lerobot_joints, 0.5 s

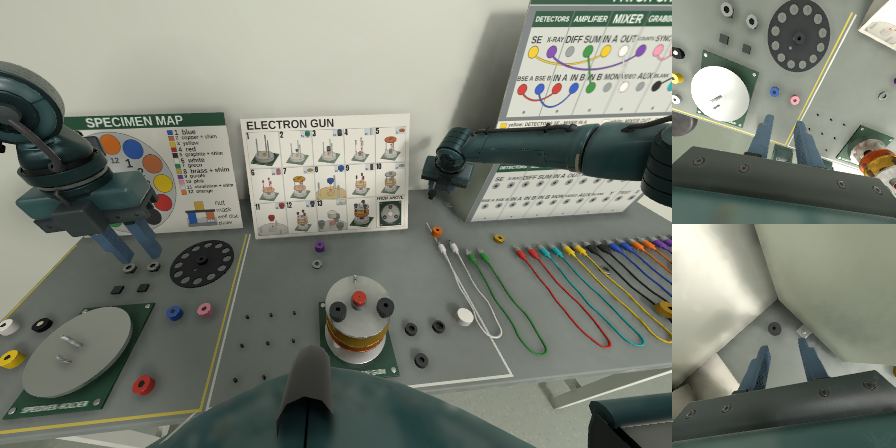R joints 102 39 -123 73 71 -56 76, 660 -359 81, 49 -30 -82, -51 -86 1, 40. L joints 100 65 -83 120 -78 102 -115, 374 270 190, 0 0 -100, 16 -99 0, 29. Torso joints 381. Base. Camera 112 -7 465, 73 -6 -68, -9 -100 0
{"right_j1.pos": 102.3, "right_j2.pos": 39.0, "right_j3.pos": -122.7, "right_j4.pos": 72.8, "right_j5.pos": 70.5, "right_j6.pos": -56.0, "right_j7.pos": 76.1, "right_grip.pos": 36, "left_j1.pos": 99.6, "left_j2.pos": 65.3, "left_j3.pos": -82.7, "left_j4.pos": 119.9, "left_j5.pos": -78.1, "left_j6.pos": 101.9, "left_j7.pos": -114.9, "left_grip.pos": 27, "t1.pos": 380.7, "forward.pos": 0.0, "left.pos": 0.0, "turn_left.pos": 0.0}

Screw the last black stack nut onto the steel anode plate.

{"right_j1.pos": 94.2, "right_j2.pos": 31.0, "right_j3.pos": -118.9, "right_j4.pos": 52.9, "right_j5.pos": 75.9, "right_j6.pos": -51.3, "right_j7.pos": 65.2, "right_grip.pos": 36, "left_j1.pos": 99.6, "left_j2.pos": 65.4, "left_j3.pos": -82.7, "left_j4.pos": 119.9, "left_j5.pos": -78.1, "left_j6.pos": 101.9, "left_j7.pos": -114.9, "left_grip.pos": 27, "t1.pos": 380.8, "forward.pos": 0.0, "left.pos": 0.0, "turn_left.pos": 0.0}
